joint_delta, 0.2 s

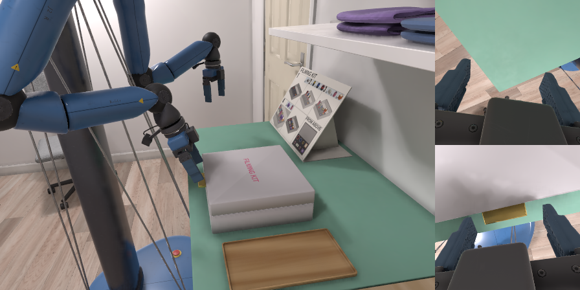R joints -34 -46 131 -14 -68 41, 226 -176 126, 36 -2 -93, -6 -100 0, 90. L joints 23 -10 124 0 -114 -63, 338 325 187, 0 0 -100, -64 -77 0, 94. Torso joints 795. Base. Camera 225 -867 517, 8 90 -43, 99 -12 -6

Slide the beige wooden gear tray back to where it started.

R648556506569415367500 L499501498500500501499 B500500500
